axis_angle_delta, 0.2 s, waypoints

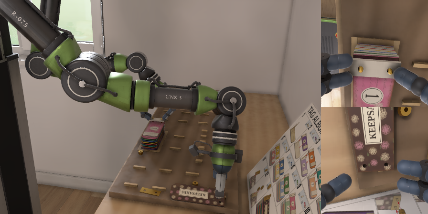R 648 -102 69, -1 22 -98, -1 98 22, 50, tips 0 -35 131, 12 33 132, -12 33 132. L 395 270 79, 2 1 -100, 100 0 2, 45, tips 0 30 129, 12 -32 131, -12 -32 131. Base. Camera 638 -836 583, -19 91 -37, 98 21 1

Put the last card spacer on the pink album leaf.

right position: 0.0 0.0 0.0; gripper: 5.1; thumb: 0.0 0.0 0.0; index: 0.0 0.0 0.0; middle: 0.0 0.0 0.0
left position: 0.0 0.0 -0.5; rotation: 0.22 -0.93 0.31 0.1; gripper: 3.0; thumb: 0.0 -1.5 -0.7; index: 0.0 1.2 -0.4; middle: 0.0 1.2 -0.4
base: 0.0 0.0 0.0
